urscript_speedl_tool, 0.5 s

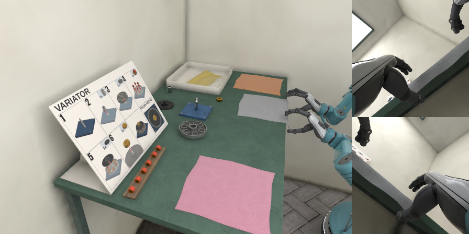R 566 567 1111, -88 30 36, -28 -95 12, 72, tips 15 3 124, 21 90 125, 4 90 125. L 492 565 924, -86 30 42, 27 95 -14, 72, tips 15 -3 125, 21 -90 125, 4 -90 125. Base. Camera 565, 0 50 86, 100 0 0

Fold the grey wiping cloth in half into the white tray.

speedl(in_tool([0.001, 0.007, 0.011, -0.20, 0.00, 0.00]), a=5) # right
rq_move(64) # right
set_thumb([0.000, 0.000, 0.000]) # right
set_index([0.000, 0.000, 0.000]) # right
set_middle([0.000, 0.000, 0.000]) # right
speedl(in_tool([-0.001, -0.007, 0.011, 0.19, 0.00, 0.00]), a=5) # left
rq_move(63) # left
set_thumb([0.000, 0.000, 0.000]) # left
set_index([0.000, 0.000, 0.000]) # left
set_middle([0.000, 0.000, 0.000]) # left
set_base([0.000, 0.000, 0.000])
